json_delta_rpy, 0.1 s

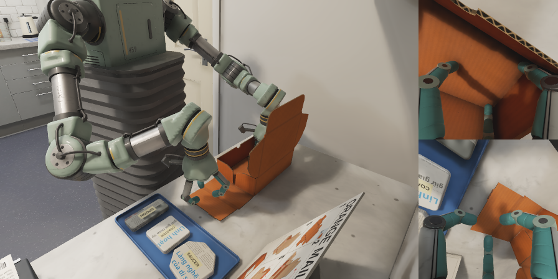R 452 -204 55, 4 14 -99, 26 96 14, 44, tips 0 -30 133, 26 15 133, -26 15 133. L 533 100 17, 1 -1 -100, -69 72 -1, 117, tips 0 66 146, 58 -33 147, -58 -33 147. Base. Camera 727 -672 538, -42 76 -49, 88 48 -1

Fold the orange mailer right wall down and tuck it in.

{"right": {"position": {"x": -0.3, "y": -0.4, "z": -0.6}, "rotation": {"roll": 0.3, "pitch": 0.0, "yaw": 0.0}}, "left": {"grip": 0.81, "thumb": {"thumb_x": 0.0, "thumb_y": 1.0, "thumb_z": 0.6}}}
